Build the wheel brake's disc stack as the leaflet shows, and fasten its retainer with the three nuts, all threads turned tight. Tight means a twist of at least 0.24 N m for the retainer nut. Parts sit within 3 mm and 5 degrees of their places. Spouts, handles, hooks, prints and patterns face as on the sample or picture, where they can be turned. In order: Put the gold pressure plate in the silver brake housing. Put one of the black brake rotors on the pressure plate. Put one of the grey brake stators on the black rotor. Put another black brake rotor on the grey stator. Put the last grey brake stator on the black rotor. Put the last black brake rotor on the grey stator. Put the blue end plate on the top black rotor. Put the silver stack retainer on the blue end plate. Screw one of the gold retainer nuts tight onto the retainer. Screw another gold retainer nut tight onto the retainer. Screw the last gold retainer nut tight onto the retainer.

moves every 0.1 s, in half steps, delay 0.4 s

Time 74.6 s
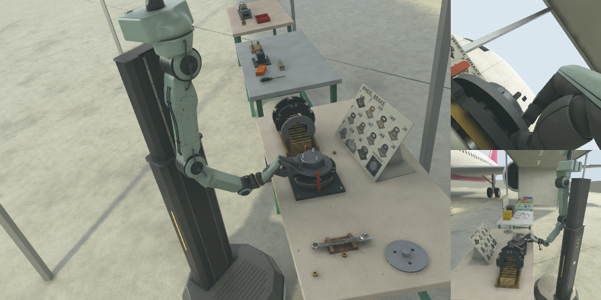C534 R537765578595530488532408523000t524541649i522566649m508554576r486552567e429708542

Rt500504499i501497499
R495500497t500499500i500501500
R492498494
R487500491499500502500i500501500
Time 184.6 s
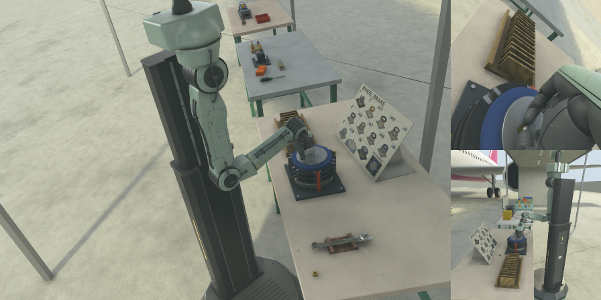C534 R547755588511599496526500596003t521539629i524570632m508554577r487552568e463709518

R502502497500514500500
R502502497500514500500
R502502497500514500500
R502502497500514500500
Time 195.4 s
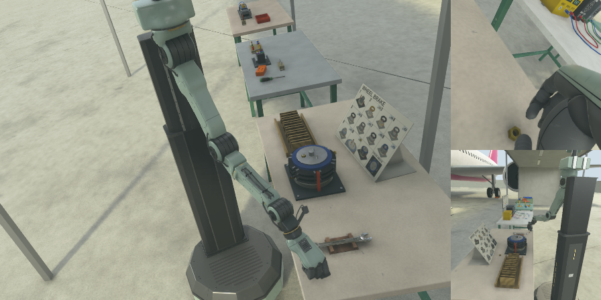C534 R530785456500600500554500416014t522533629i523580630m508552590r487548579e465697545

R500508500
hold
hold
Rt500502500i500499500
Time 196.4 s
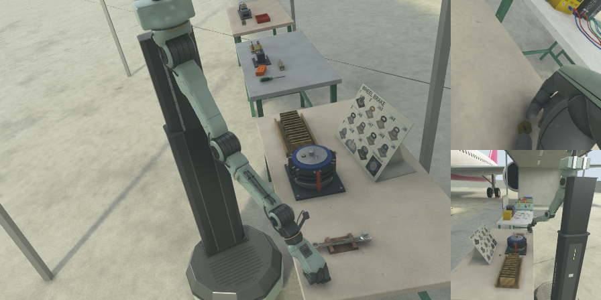C534 R531791456500600500554500416010t522536629i523577630m508552590r487548579e467695542

Rt500502500i501495500
Rt500499499i500499499
Rt500502498i500498498m500500498r500500498
Rt501506497i501495497m500499496r500500496
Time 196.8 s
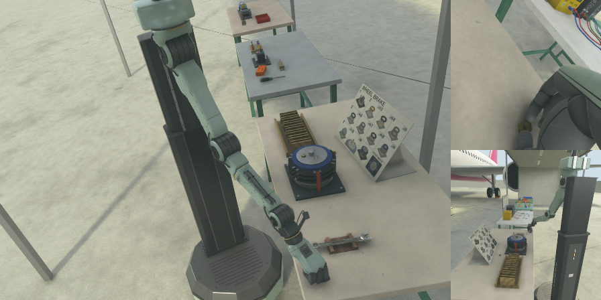C534 R531791456500600500554500416005t522538629i524573631m508552590r487548579e467695542

hold
Rt501507498i501494498m500500496r500500496
Ri501493498m500500496r500500497
Rm500500496r500500497
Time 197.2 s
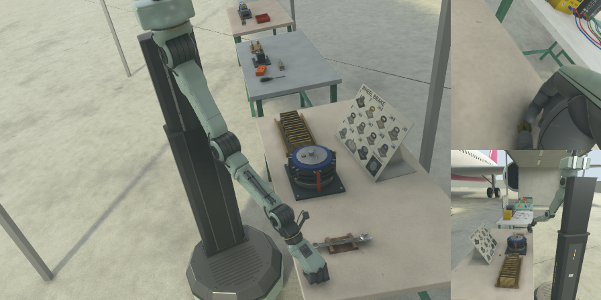C534 R531791456500600500554500416004t522538628i524571630m508552589r487548578e467695542

R500498500i501493497m500500496r500501497
R500496500m500500496r500501497
R502488504500498500500
R502478514500496500500m500500497r500501497
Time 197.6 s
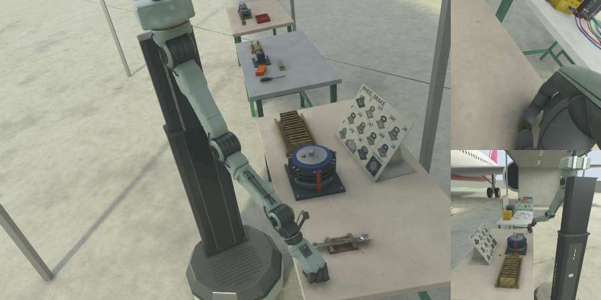C534 R531791456500600500554500416003t522539628i524570630m508552583r487548574e467695542

R504468532500494500500
R509460550500492500500m500501498r500501498
R513454568500490500500r499502499
R516450578500488500500
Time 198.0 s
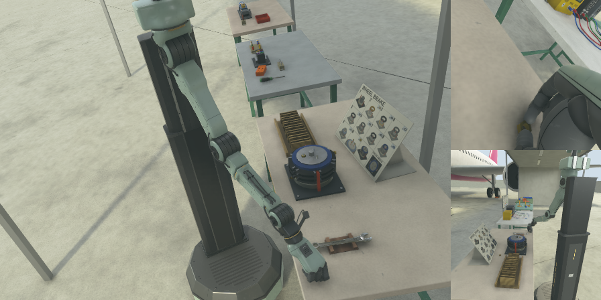C534 R531789457500600500555500417003t522539628i524570631m508552579r487549570e466697545

R516450585500488500500m500501499
R518448589502488501500
R519446592502488501500
R517446593503488500500
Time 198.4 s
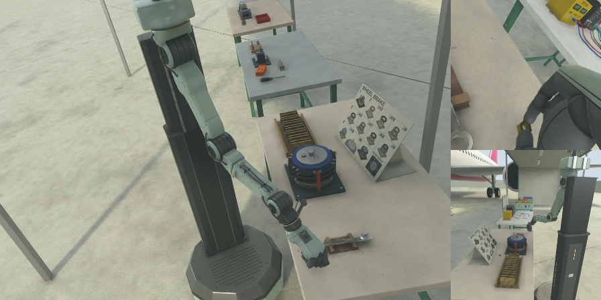C534 R533780469500600500560500420003t522539628i524570631m508553577r486551568e459703558

R519448594503488500500
R519448594503488500500
R519450594502490501500
R521452595502490501500
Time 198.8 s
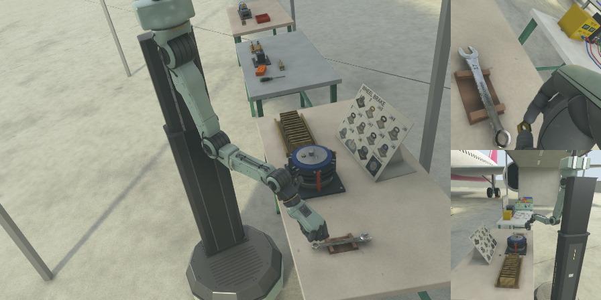C534 R537768488500600499567499426004t522539628i524570631m508554576r486552568e452707571

R521454598503490500500
R520456597503490500500
R521458598503488500500
R520460600502488501500
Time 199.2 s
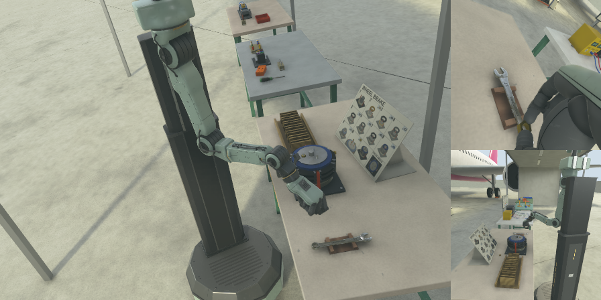C534 R541756509500600499573499432004t522539628i524570631m508554576r486552568e447709579

R522464601502488501500
R521468603503488500500
R522472604503488500500
R521476605502488501500
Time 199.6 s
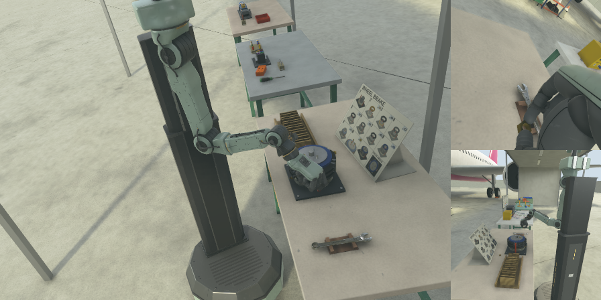C534 R546747531500600499578499438004t522539628i524570631m508554576r486552568e443709583

R523484607502488501500
R523492607503488500500
R523504607503486500500
R521516605502486501500
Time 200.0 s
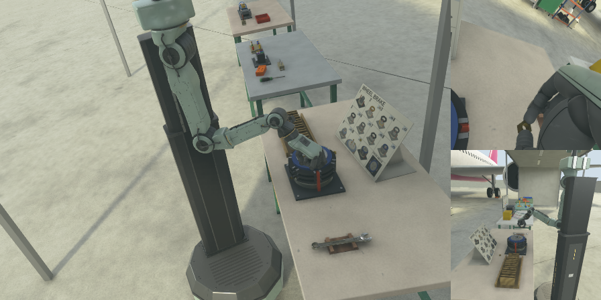C534 R550740553500600499583499445004t522539628i524570631m508554576r486552568e443709585

R521528598502486501500
R518540589503486500500
R515542569503488500500
R509534543501492498500
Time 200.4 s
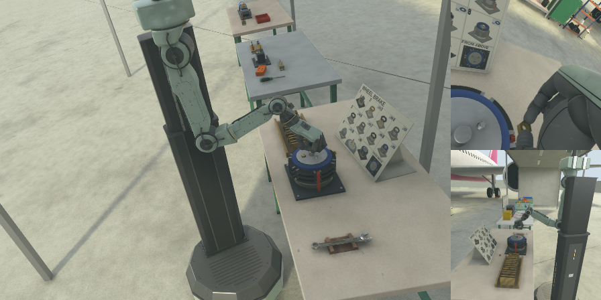C534 R555739576500600499588500453004t522539628i524570631m508554576r486552568e445709586

R505520523501496498500
hold
hold
hold
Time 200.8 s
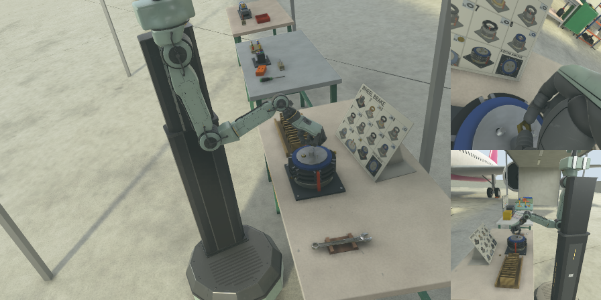C534 R558747594500600499592500461004t522539628i524570631m508554576r486552568e446709588

R500506500
R501510498
R501514498501500498500
R501516498
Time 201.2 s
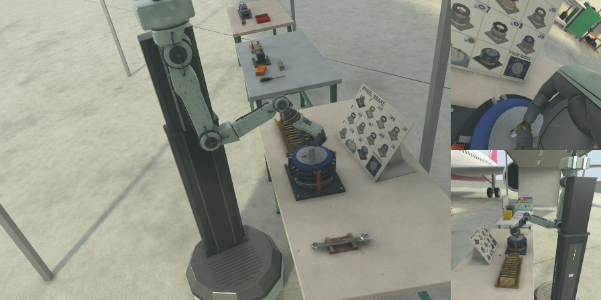C534 R559749596500600499593500462004t522539628i524570631m508554576r486552568e446709588

R501514498
R500510500
R500510500
R500510500
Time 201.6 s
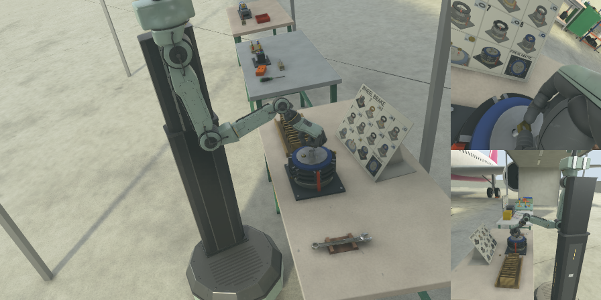C534 R559751596501600500593500462004t522539628i524570631m508554576r486552568e445709588

R500510500
R500508500
hold
hold
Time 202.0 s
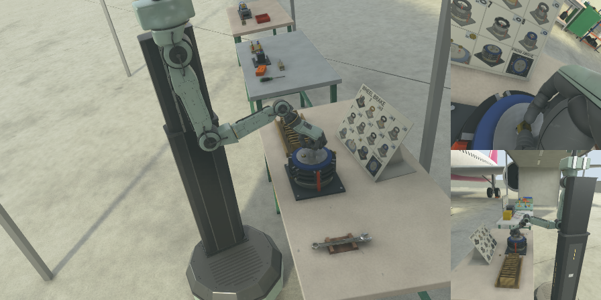C534 R559754595501600500593499462004t522539628i524570631m508554576r486552568e445709587

R500500500t501503499i501496498
R500500500499502502500t500499500i500499500
R499502502488508506500i500501500
R498502503478512511500t500499500
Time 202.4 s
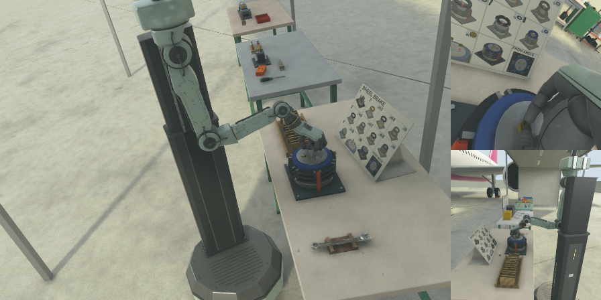C534 R559755595501600500593499462004t522539628i524570631m508554576r486552568e445709587

R498502496481510509500t500499500i500501500
R499502487t500498500i500501500
R501502481t500496500i499504500
R507500483
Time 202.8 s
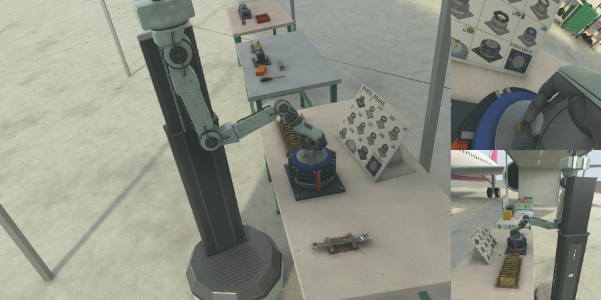C534 R559755595496600492591500458006t522538628i524572631m508554576r486552568e449709589

R517500510i500502500
R520500541t500499500
R502498546
R480500528
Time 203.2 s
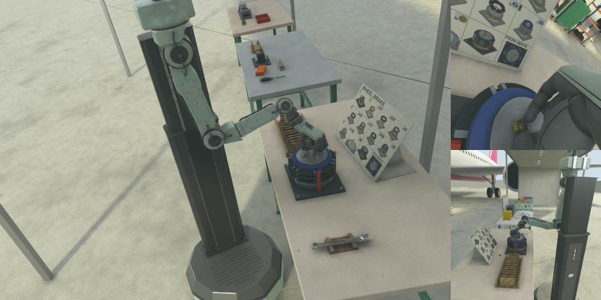C534 R559755592494599489590500456011t522534628i524575631m508554576r486552568e450709589

R466502489t501502500i500501500m500499504r500498504
R471498458t500503500m500500507r501497507
R496500453t500503500i499500499m500500507
R521500473m500499505
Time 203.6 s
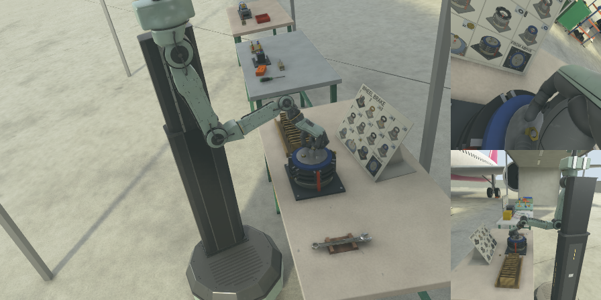C534 R559755599494599488590500456013t522533629i524575631m508554576r486552568e451709590

R535500513m500499504r500500503
R529500542m500499504r500500503
R502500546m500500504r500500503
R482498526t504503498
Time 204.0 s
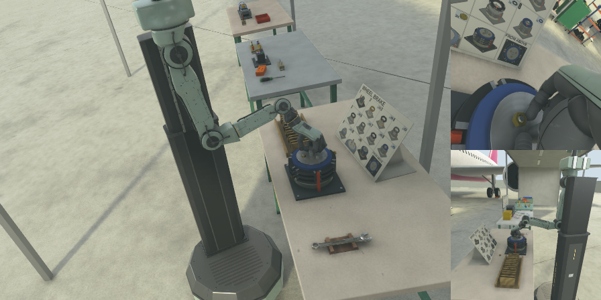C534 R558755592495599489590500456010t522536629i523576630m508553583r487549574e449709589

R468502487t501502499r500500501
R473498459t500501500m500500501r500500501
R494500457r500500501
R522500476
